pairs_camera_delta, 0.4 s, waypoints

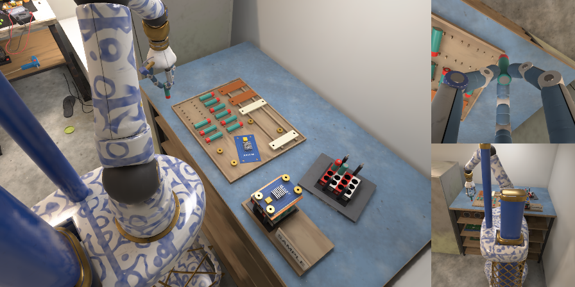R -173 -206 932, -2 61 79, -54 -67 51, 14, tips 0 -13 146, 14 7 147, -14 8 146. Base. Camera 1597, 2 -61 -79

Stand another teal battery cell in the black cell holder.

position x=+68 y=+8 z=-53 rotation rx=-0.5 ry=+4.6 rz=+5.9 grip=-13 thumb thumb_x=+0 thumb_y=+5 thumb_z=-2 index index_x=-8 index_y=-3 index_z=-4 middle middle_x=+7 middle_y=-4 middle_z=-4 | base forward=+0 left=+0 turn_left=+0.0
